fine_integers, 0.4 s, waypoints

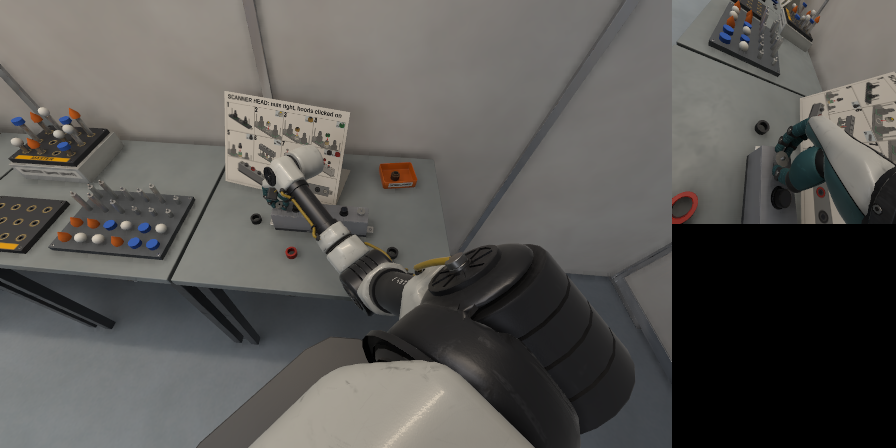R 569 -286 913, -1 0 -100, 96 28 -1, 17, tips 15 31 124, 25 62 125, 7 63 125, -10 41 58, -21 40 53. Base. Head -41 53. Camera 48 -54 1539, 45 -40 -80, -66 -75 0
56917,-28600,91290,-18844,-25034,46,1669,1453,3077,12414,2455,6200,12507,677,6291,12520,-989,4073,5789,-2141,4017,5262,0,0,0,-7192,9207

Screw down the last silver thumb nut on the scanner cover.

56945,-28523,91292,-27537,-15181,74,277,1709,4850,11850,2295,5441,12261,627,5451,12198,-986,4205,5595,-2137,4114,5110,24,-40,2,-7187,9204
